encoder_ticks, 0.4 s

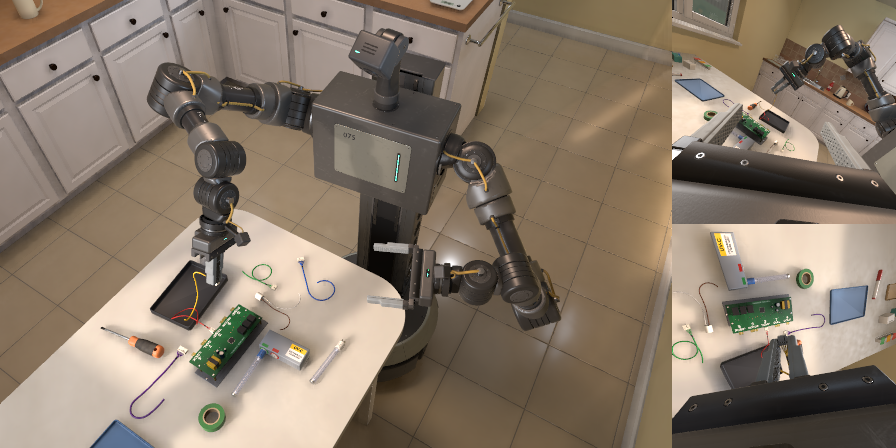R joints 126 26 -114 103 -66 6 -105, 605 -186 261, 42 6 -91, 91 2 42, 12. L joints 45 41 -3 124 -65 15 -82, 490 166 350, 28 -96 -7, -93 -28 21, 110. Torso joints 668. Base. Camera 1087 362 1232, -59 -29 -76, -44 90 0
3482,2349,748,3222,1303,2121,851,12,2562,2519,2010,3457,1312,2223,1112,110,668,0,0,2048

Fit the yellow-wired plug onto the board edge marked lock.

3417,2351,687,2973,1334,2220,658,0,2564,2519,2010,3457,1312,2223,1113,110,667,0,0,2048
